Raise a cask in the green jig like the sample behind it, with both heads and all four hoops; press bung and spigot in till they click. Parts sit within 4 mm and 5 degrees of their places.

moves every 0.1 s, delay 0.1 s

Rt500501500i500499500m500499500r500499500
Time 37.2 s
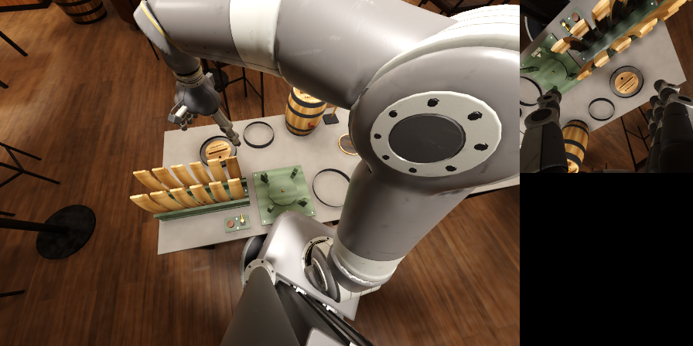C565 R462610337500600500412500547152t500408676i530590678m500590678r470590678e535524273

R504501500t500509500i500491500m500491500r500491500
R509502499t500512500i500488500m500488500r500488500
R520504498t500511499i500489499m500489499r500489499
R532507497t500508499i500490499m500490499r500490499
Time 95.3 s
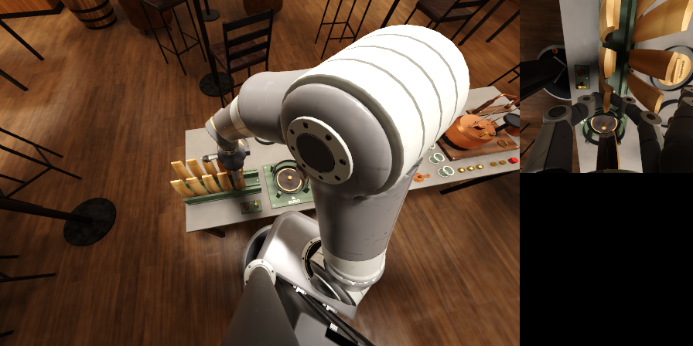C565 R476666326500600499482500598010t500482675i530621660m500515677r470621660e521527272

R500494500i500492506r500492506
R500487500i500492506r500492506
R500476500i500492505r500492505
R502465500i500492505r500492505
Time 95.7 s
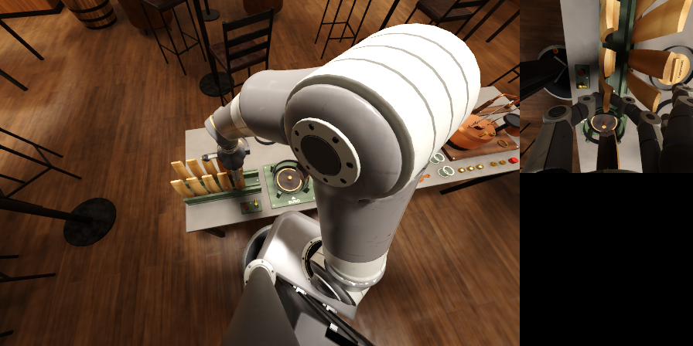C565 R476663326500600499482501598009t500482675i530612667m500514677r470612667e522526271

R508460500500498500500i500493504r500492505
R516460500500495500500i500493504r500492505
R530469501500490499500
R544481501500485499500i500495502
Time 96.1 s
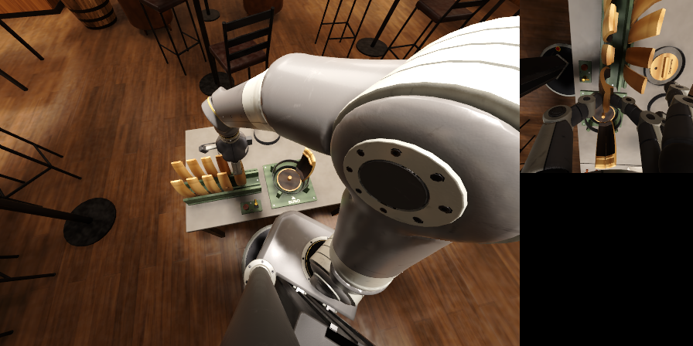C565 R479647327499600500478500598009t500482675i530603673m500514677r470603673e531521263

R554492501500481499500
R559498501500479500500i500497501
R560500501499478499500t500514494i500496502
R561500501499477499500
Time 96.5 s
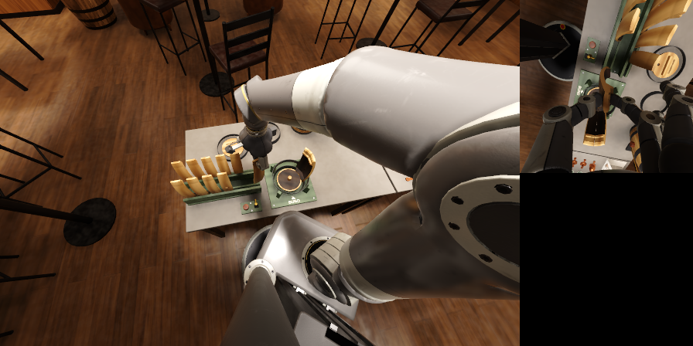C565 R501642327499600501453499588009t500482675i530598675m500514677r470599675e541518254

R561500501500477499500
R561500501500477499500
R561500502500477499500
R560501502500478499500
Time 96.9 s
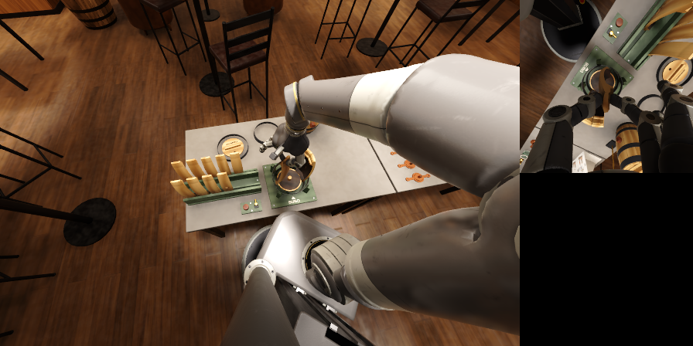C565 R528642328499600500425499566009t500482675i530595677m500514677r470599675e548517248

R555500501500480498500
R548500501500482498500
R534500502500487499500
R520500502500492499500
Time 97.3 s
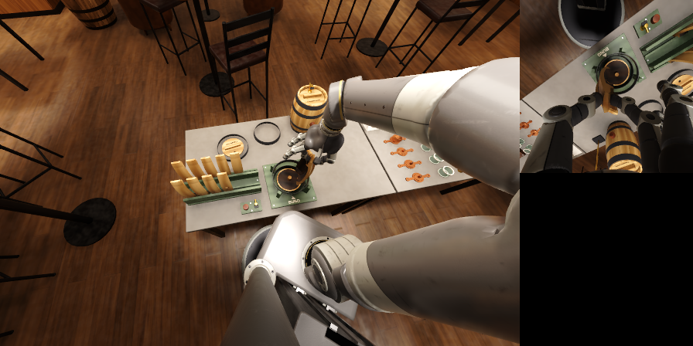C565 R553642328499600500408499540009t500482675i530594677m500514677r470599675e551517246

R509500501
hold
R500499500
hold
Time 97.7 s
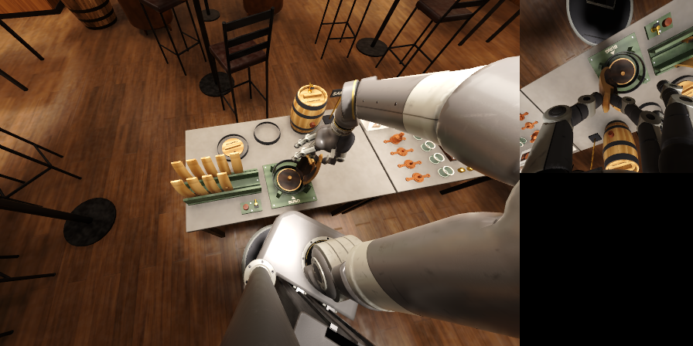C565 R558642328500600500406500534009t500482675i530594677m500514677r470599675e551517247

R500500500
R501502502
R502505505
R503512507500501500500
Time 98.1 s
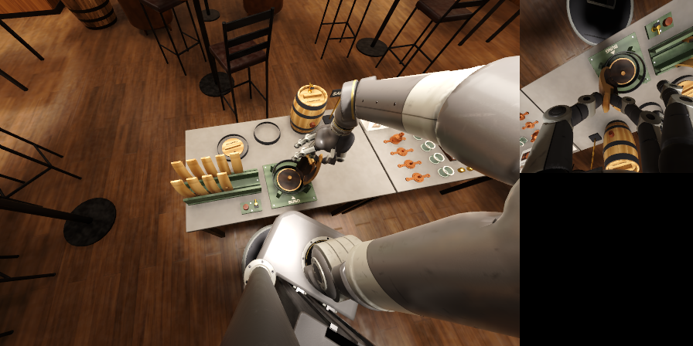C565 R558642329500600500406500534009t500482675i530594677m500514677r470599675e551517248

R503520507
R501526506
R499528503
R498527501e491505522
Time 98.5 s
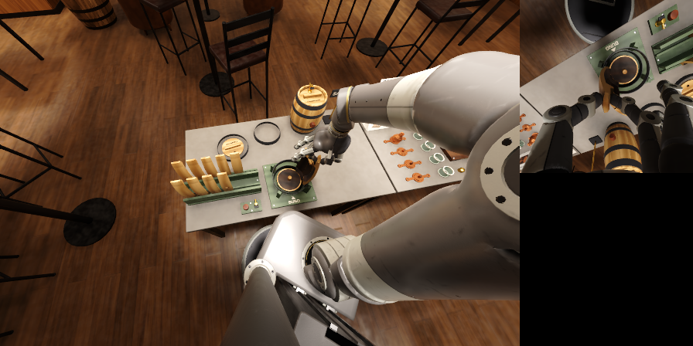C565 R559651332500600500406500535009t500482675i530594677m500514677r470599675e549518257

R498524500
R498520500
R500515500
R500509500
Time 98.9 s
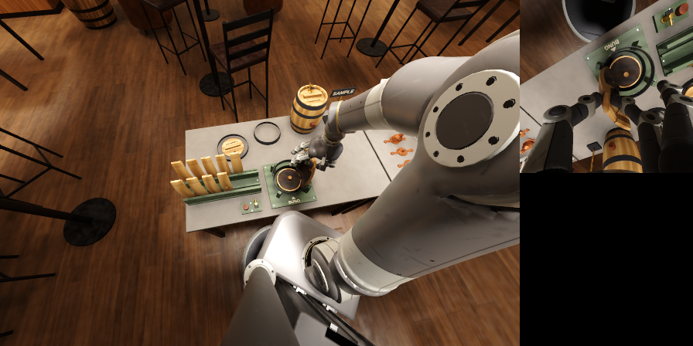C565 R559662332500600500406500535009t500482675i530594677m500514677r470599675e546520266

R500504500t500512496m500483493
R500502500t500504499m500493498
Rt500499500m500501500
Rt500498500m500502500
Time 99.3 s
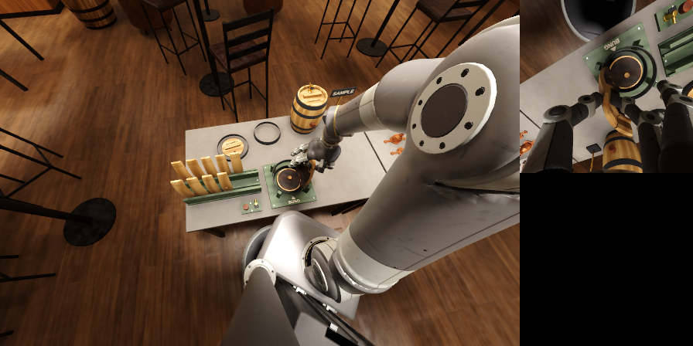C565 R559664332500600500406500535010t500482675i530594677m500515678r470599675e545521268

Rt500497500m500503500
Rt500496500m500503500
Rt500492500i500514493m500508500r500512493
Rt500494500i500517491m500507500r500518488
Ri500517490r500518487
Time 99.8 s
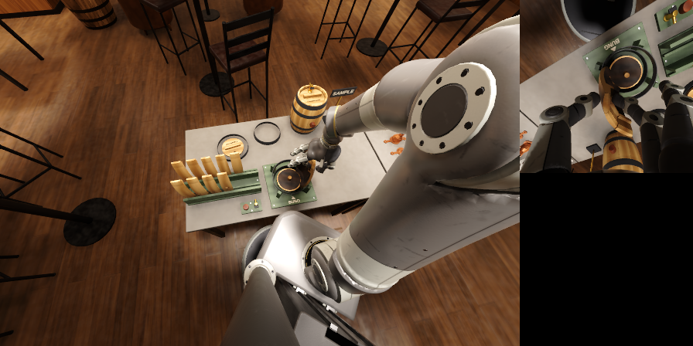C565 R559665332500600500406500534022t500476676i530601674m500521678r470605672e545521268

Ri500514490r500512491
Ri500512491r500510492
R500499500i500511491
R499492500
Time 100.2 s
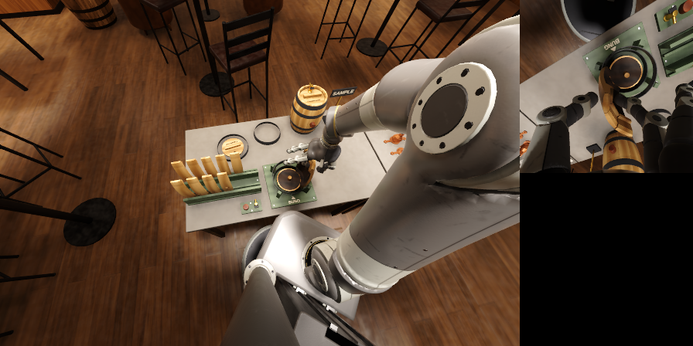C565 R559665332500600500406500534028t500473676i530619662m500525678r470621660e545521268

R496485501r500502498
R486478503500502500500i500502498
R475475504500505500500r500501499
R460479507500509500500
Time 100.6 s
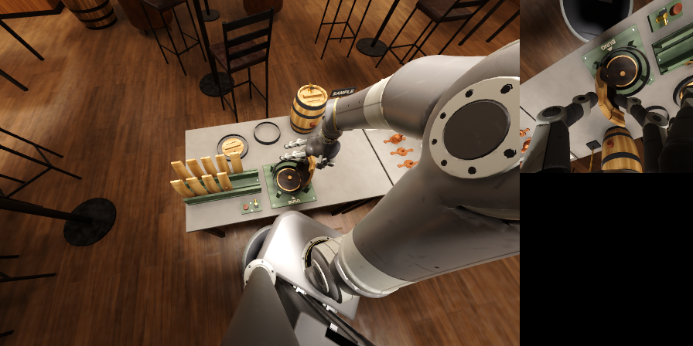C565 R554657333500600500407500537028t500473676i530624657m500525678r470624657e546520263

R448487510500514500500
R441495512499519500500
R438499513499522500500
R437500512500523501500
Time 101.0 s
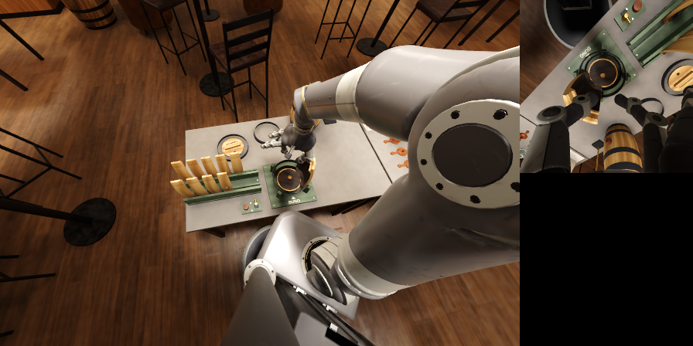C565 R531652338501600500418501558028t500473676i530625657m500525678r470624657e542519261

R437501511501523501500
R437501512501524501500e471509514
R437501512500524501500
R437502512500523501500
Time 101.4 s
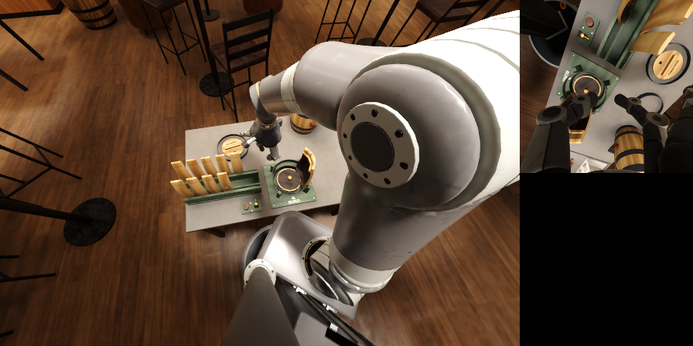C565 R503652343501600500444501583028t500473676i530625657m500525678r470624657e531523268

R439502511500523501500
R447506510501520501500
R457511509501516501500
R472517506501511501500
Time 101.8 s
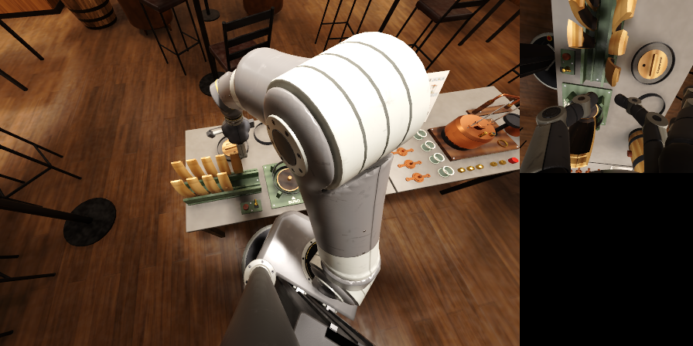C565 R478655347501600499474501597028t500473676i530625657m500525678r470624657e517529274

R486521503501506501500t500503500m500497500
R496520501t500504500m500495500
R500516500500500501500t500504500
R501511500t500504500m500495500e495504502
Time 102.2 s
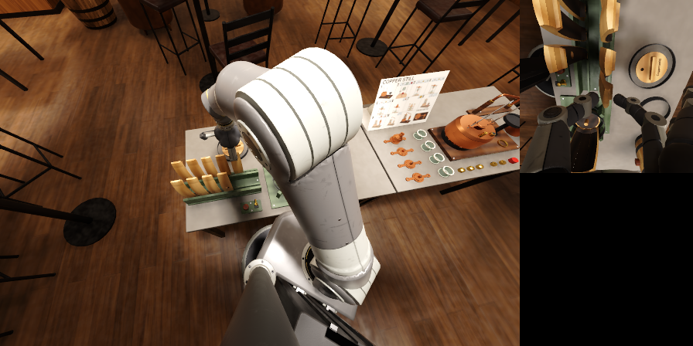C565 R472663349501600500482500598023t500476675i530625657m500522678r470624657e509534279

R501506500t500504500m500495500
R500502500t500504500
Rt500504500m500495500
Rt500504500m500495500
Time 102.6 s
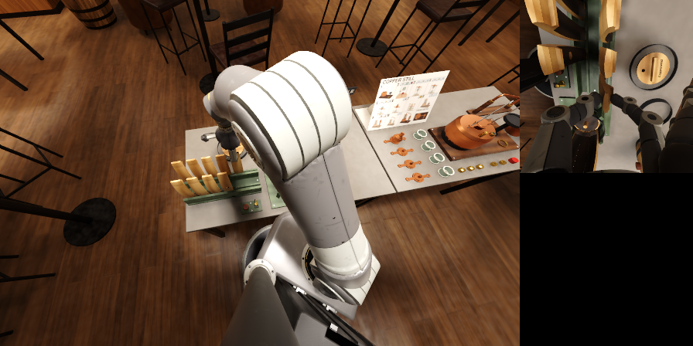C565 R472665349500600500482500598014t500480675i530625657m500517678r470624657e508536280

Rt500501500m500498499
Rt500506497i500496504m500489495r500496504
Rt500512495i500493506m500481491r500493506
Rt500514494i500493506m500478490r500493506
R500495500i500492506r500492506
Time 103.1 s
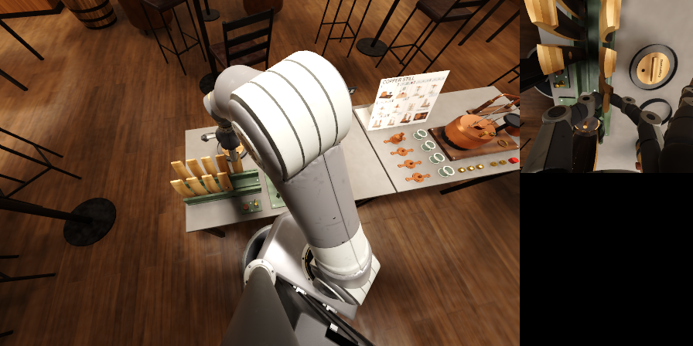C565 R472665349500600500482500598010t500481675i530622659m500514677r470622660e508536280

R500488499t500514494i500492506r500492506
R501476499i500492506r500492506
R502465499i500492505r500492505
R507459498500499500500i500492505r500492505
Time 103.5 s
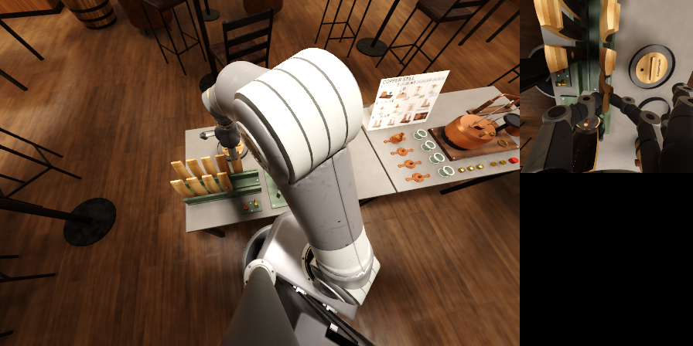C565 R472660348500600500482500598009t500482675i530612667m500514677r470612667e510533277

R515460495500498500500i500492505r500492505
R529469490500495500500i500492505r500492505
R542480485500493500500
R551491482500491500500
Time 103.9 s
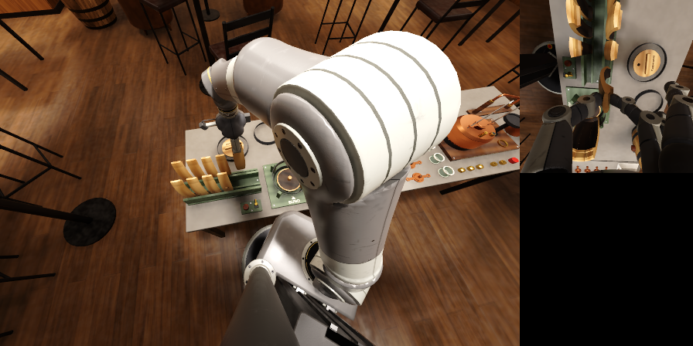C565 R479644346500600501478499597009t500482675i530603673m500514677r470603673e520526270

R556497481499489499500
R559500479499489499500
R559501479500489499500
R558500479499489499500
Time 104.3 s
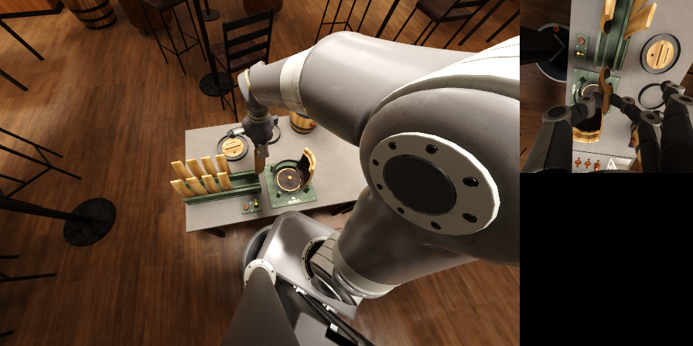C565 R503641338499600501463499593009t500482675i530600675m500514677r470599675e536520260

R558500480499488499500
R559501480499489499500
R558500479500489499500
R553500481500490499500
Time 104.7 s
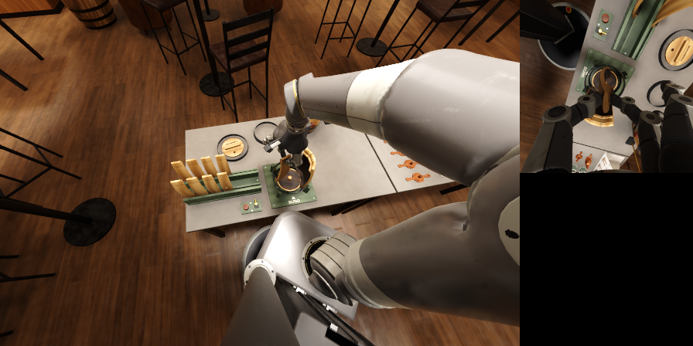C565 R529642329499600500447499585009t500482675i530600675m500514677r470599675e548517248

R545500484499491499500
R533500490499494499500e512500489
R520500494499497499500
R510500497500498499500
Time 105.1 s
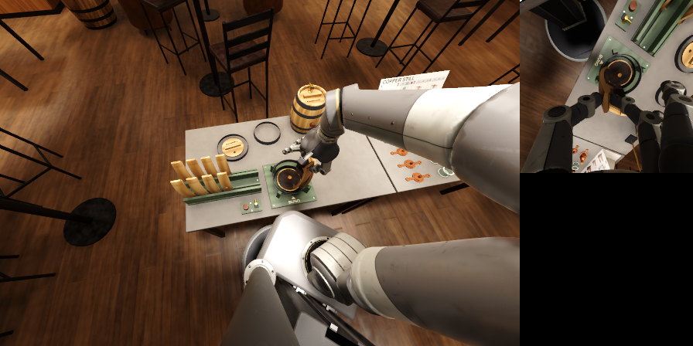C565 R548642321499600501437499577009t500482675i530600675m500514677r470599675e556517240

hold
hold
R502501502499500498500
R504505504499501498500
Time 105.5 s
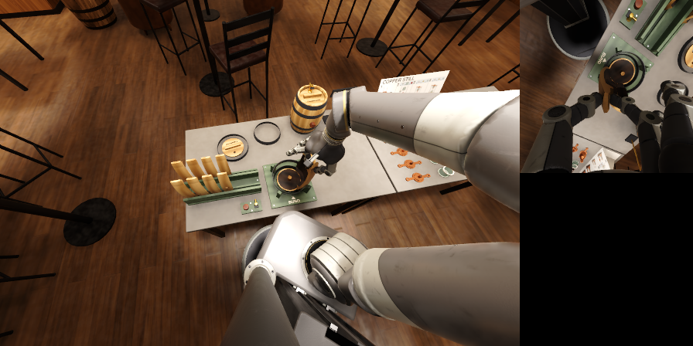C565 R551642321499600501435499576009t500482675i530600675m500514677r470599675e557517239

R505513506
R505520506500501499500
R503526505
R500529503
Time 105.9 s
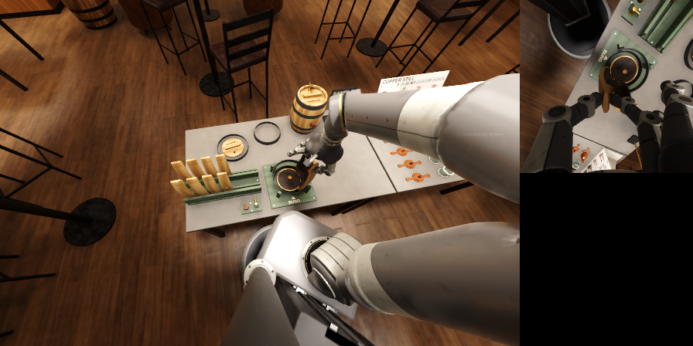C565 R553648323501600499436501577009t500482675i530600675m500514677r470599675e552517246

R499527502
R499523501
R500519500
R500515500
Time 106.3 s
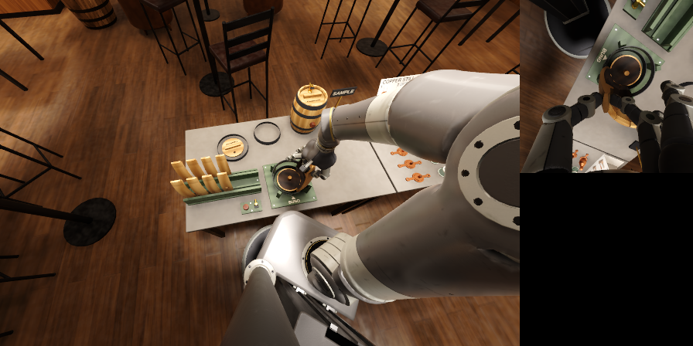C565 R553660324502600499436502577009t500482675i530600675m500514677r470599675e546518257

R500509500
R500504500t500511496m500484494
R500501500t500504499m500495498
Rt500499500m500501500
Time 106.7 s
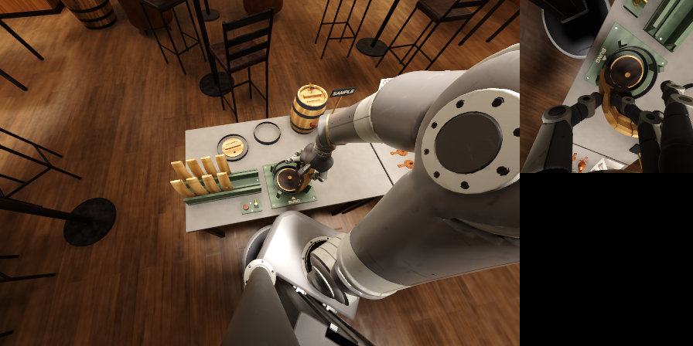C565 R553664324502600500436501577009t500482675i530600675m500514677r470599675e543519261

R500500500t500498500m500502500
Rt500497500m500503500
Rt500496500m500503500
Rt500492500i500512493m500508500r500512492
Rt500495500i500515491r500518488
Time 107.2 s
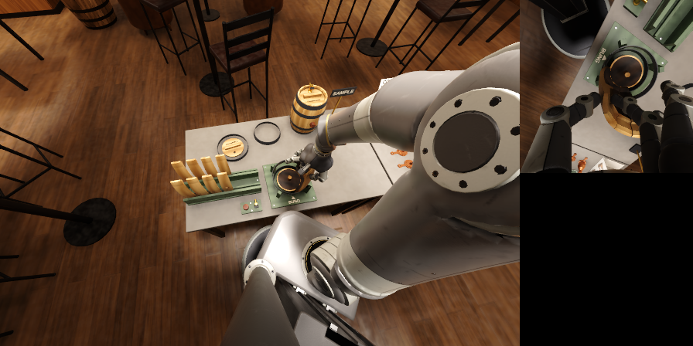C565 R553664324502600500436501577017t500478675i530600675m500518678r470600675e543519262

Ri500514491r500519487
Rt500499500i500509493r500515489
Ri500506495r500509493
R500498500i500505496
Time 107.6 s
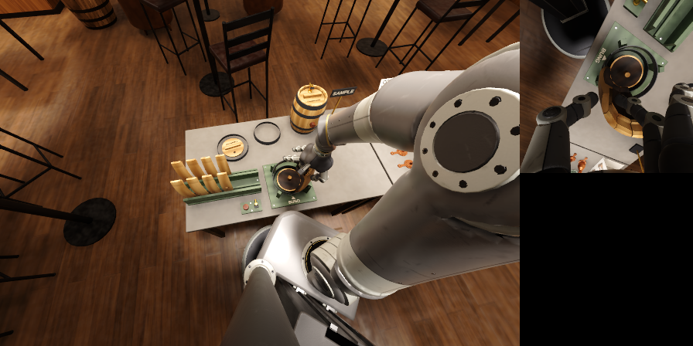C565 R553664324502600500436501577027t500474676i530614666m500524678r470621660e543519262

R499493500i500506495r500502498
R497486500r500501499
R488479499i500505496r500501499
R477475499500501500500i500505496r500503497
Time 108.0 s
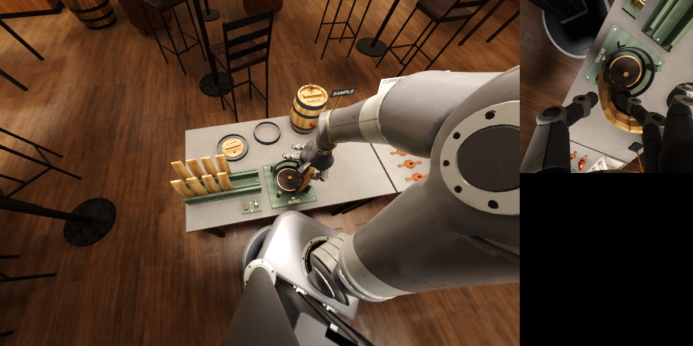C565 R551660324502600500436501577028t500473676i530617664m500524678r470622659e545519258

R463479500500504500500
R451486501500506500500i500505495
R444494501499508500500
R441499500499509500500i500504497
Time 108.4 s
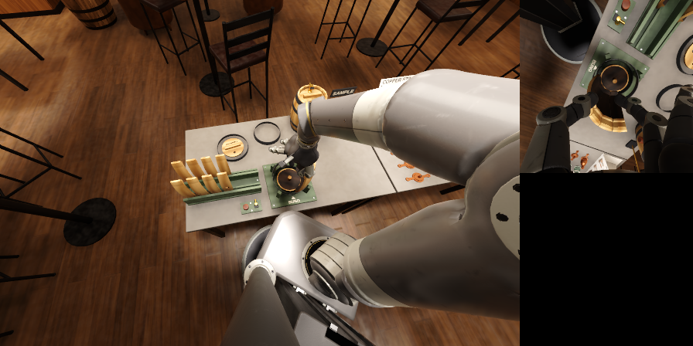C565 R533652324502600500442501581028t500473676i530621660m500524678r470622659e547518251

R440501500500510501500i500505496
R440501500500510501500
R440500499500510501500i500501499
R440501499500511502500e473506509
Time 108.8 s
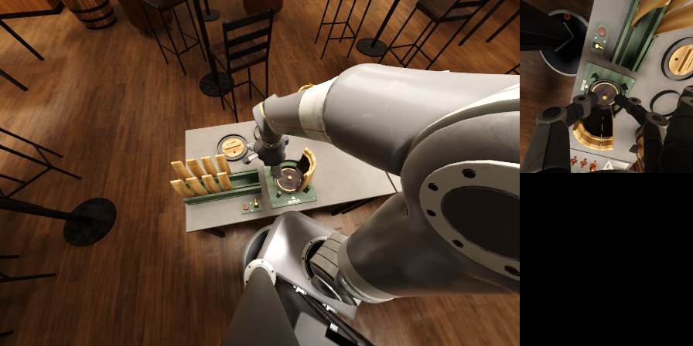C565 R507652324503600499455502589028t500473676i530624657m500524678r470622659e539519256

R440501500500511502500i500501499
R441501500500510501500i500502498
R442501501501510501500
R444503500501509502500
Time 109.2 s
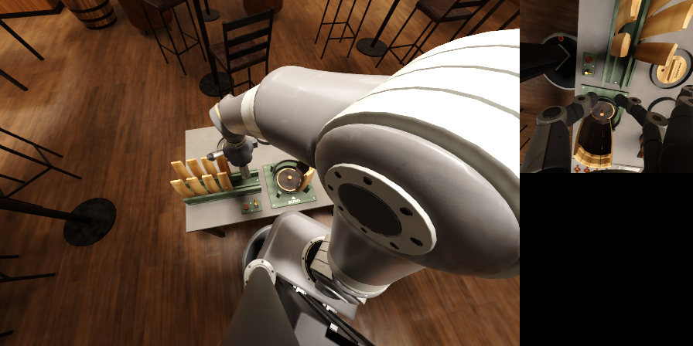C565 R480653324502600499470502595028t500473676i530623659m500524678r470622659e526522260

R453507499500508502500i500503497
R464513500500506501500
R479518501500504501500
R490520501t500503500i500502498m500497500r500502498
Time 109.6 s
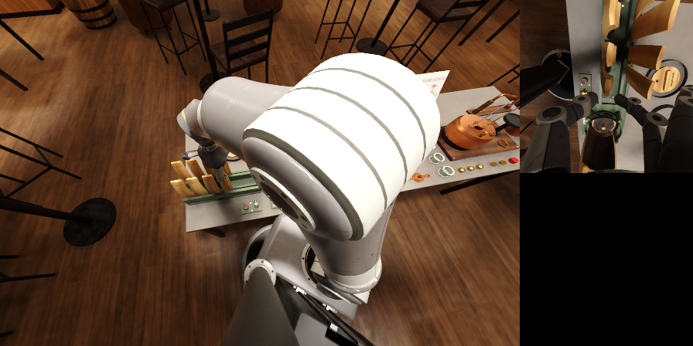C565 R461657324501600499481501598028t500473676i530623659m500524678r470622659e513527265

R498518500t500504500m500496500
R501515500t500504500m500496500
R501510500t500504500m500496500r500503497
R501505500t500504500m500496500
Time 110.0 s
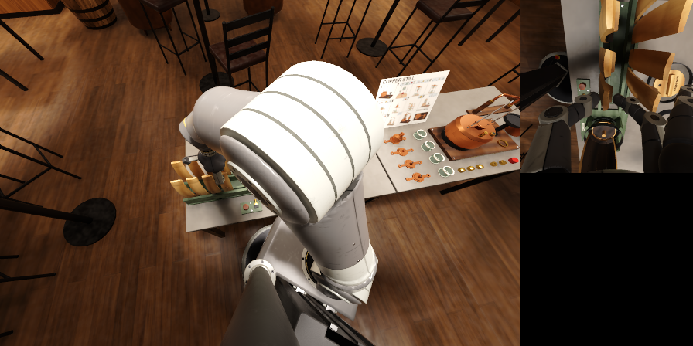C565 R460665324501600499482502598021t500477675i530622660m500521678r470621660e508530268

R501502500t500504500m500496500
Rt500504500m500496500
Rt500504500m500496500
Rt500499500m500499500
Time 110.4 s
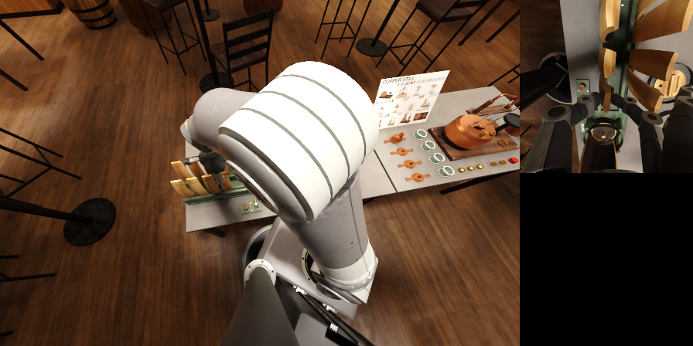C565 R460665324500600499482501598012t500481676i530622660m500517678r470621661e508531268

Rt500504498i500502498m500492497r500503497
Rt500510496i500498501m500484493r500499501
R500499500t500515494i500494505m500478490r500495504
R500494500i500493506r500493506
R500488500t500514494i500494504r500492506
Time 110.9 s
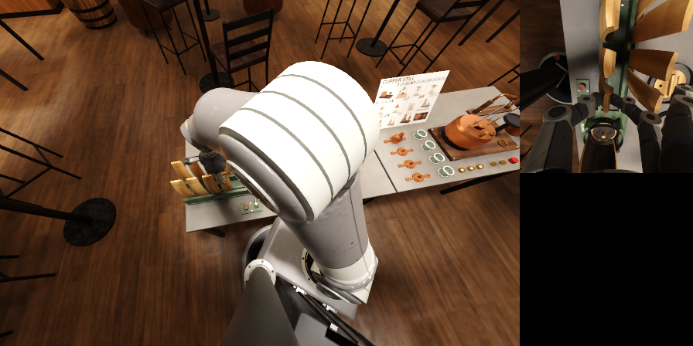C565 R460665324500600499482501598009t500482675i530615665m500514677r470617663e508531268

R500477500501500500500i500495504r500493505
R502466500i500495503e514489485
R508459499i500494504m500479491r500499501
R515460498500500500500
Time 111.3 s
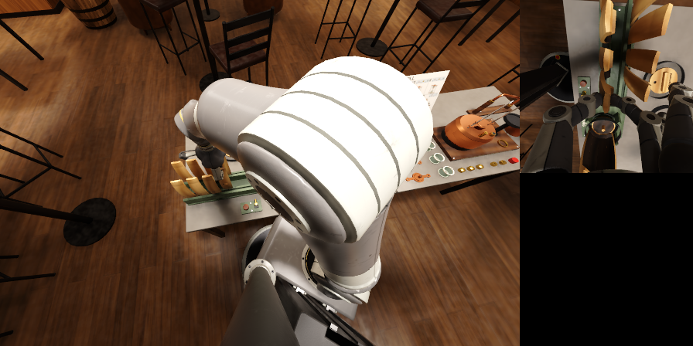C565 R461653324500600500482500598009t500482675i530609670m500515677r470607671e512528264

R529469498i500495503r500501499
R542480497
R552491496
R558498496i500498501r500497502
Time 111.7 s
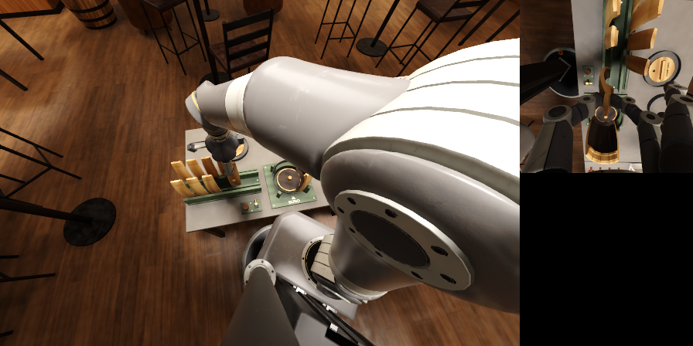C565 R475641323499600500482500598009t500482675i530603673m500514677r470607671e526521258

R560500496
R560500496500500499500
R560500496i500498501
R560500495
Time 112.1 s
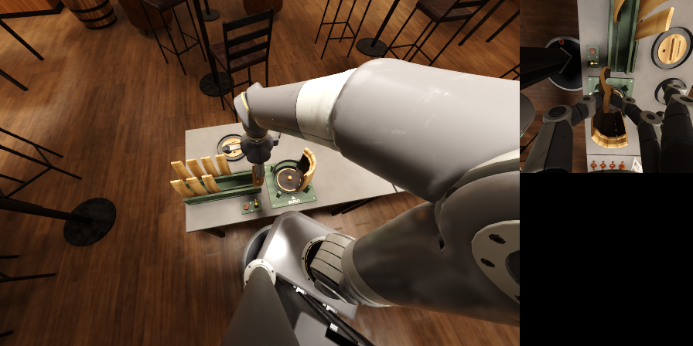C565 R501642321499600500482499598009t500482675i530602674m500514677r470605672e542518251

R560500496
R560500496
R554500497e522501486
R546500497
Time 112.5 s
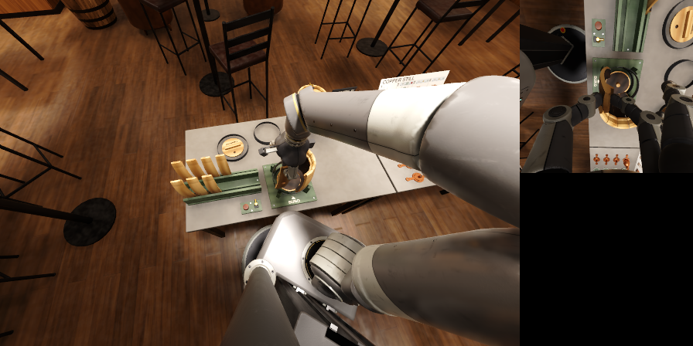C565 R528642319499600500482499598009t500482675i530601674m500514677r470604673e554517242

R532500498
R519500499
R509500500
hold
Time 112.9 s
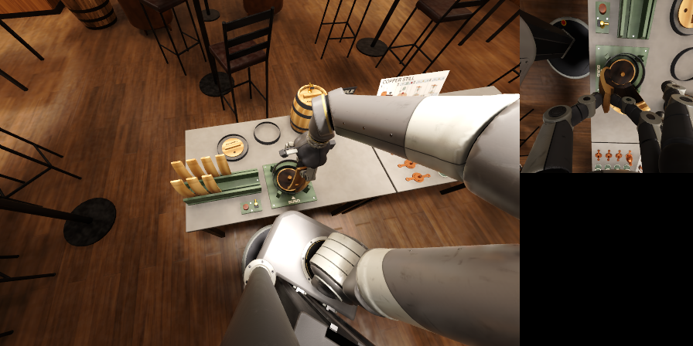C565 R540642318499600500482500598009t500482675i530601674m500514677r470604673e560517238

hold
hold
R502502501
R505506501
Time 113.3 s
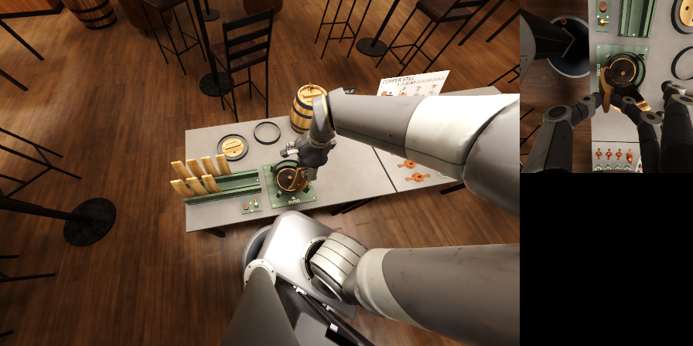C565 R540642318500600500482500598009t500482675i530601674m500514677r470604673e560517238

R508513501500501500500
R508520502
R505526502
R502529502
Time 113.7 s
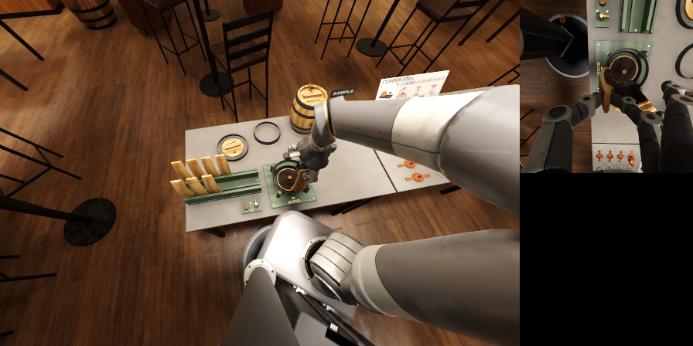C565 R543649319500600500483500599009t500482675i530601674m500514677r470604673e556517242

R500527502500500500500
R500524502
R500520501
R500515501
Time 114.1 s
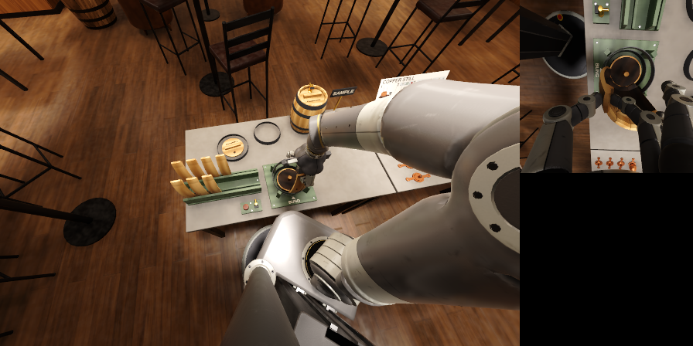C565 R544661320500600499483501599009t500482675i530601674m500514677r470604673e546518253

R500508500
R500503500t500511496i500499500m500484493r500501499
R500501500t500504499m500494498r500501500
R500501500t500499500i500501500m500501500
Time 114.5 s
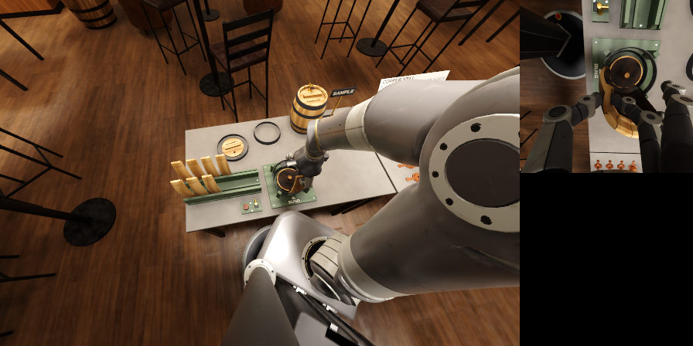C565 R544664320500600500483500599009t500482675i530600674m500515677r470604672e542519258

Rt500498500i500501500m500502500
Rt500496500m500503500r500499501
Rt500496500m500504500
Rt500492500i500511493m500508500r500509494
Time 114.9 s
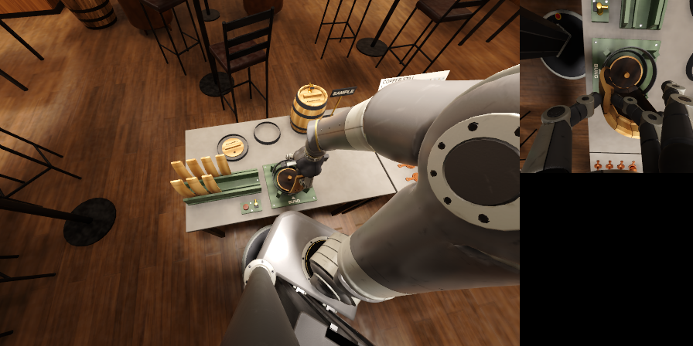C565 R544665320500600500483500599015t500479675i530601674m500518678r470605672e542519258

Rt500494500i500513492r500508494
Ri500514491r500514489
Ri500511492r500511491
Ri500507494r500511491
